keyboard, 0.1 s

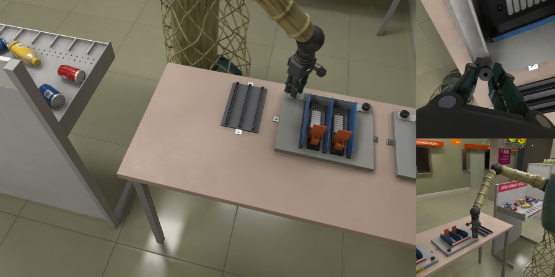R 327 932 857, 0 100 0, -77 0 -64, 24. Base. Camera 990, 0 83 56, 100 -1 0

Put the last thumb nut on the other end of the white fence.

> x24
